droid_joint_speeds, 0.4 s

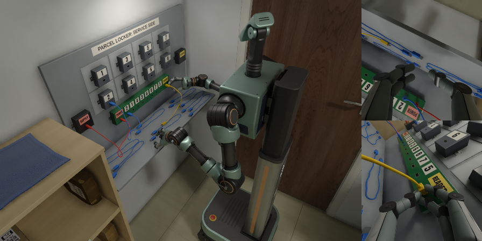R joints 20 18 77 107 -56 -58, 661 -187 977, 62 78 6, 30 -32 90, 0, tips 0 -9 143, 12 12 146, -12 -6 142. L joints -20 6 136 14 -64 -68, 468 205 892, 78 -19 -60, -9 91 -41, 26, tips 0 22 145, 12 -22 147, -12 -21 146. Torso joints 681. Base. Camera -265 965 1849, 47 -63 -62, -83 -56 -5

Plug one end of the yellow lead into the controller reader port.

[-0.04, 0.02, 0.06, 0.01, 0.01, 0.01, 0.95, 0.000, -0.032, 0.008, 0.000, 0.033, 0.005, 0.000, 0.040, 0.009, -0.01, 0.00, 0.01, 0.00, 0.00, 0.00, 0.79, 0.000, 0.000, 0.000, 0.000, 0.000, 0.000, 0.000, 0.000, 0.000, 0.000, 0.001, 0.000, 0.002]
